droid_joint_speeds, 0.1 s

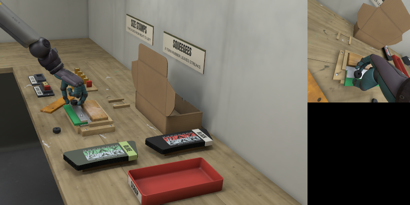R joints 11 30 20 107 -66 17 68, 583 39 64, -2 -1 -100, 100 -10 -2, 30, tips 15 24 125, 24 69 126, 6 69 126, -10 39 64, -21 39 59. Torso joints 605. Base. Camera 676 -1388 631, 14 92 -37, 99 -14 4

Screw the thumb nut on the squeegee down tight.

[1.37, 0.65, 1.55, -0.16, 0.46, 0.28, -2.19, 0.69, 0.000, 0.000, 0.000, 0.000, 0.000, 0.000, 0.000, 0.000, 0.000, 0.000, 0.000, 0.000, 0.000, 0.000, 0.000, 0.000, 0.000, 0.000, 0.00]
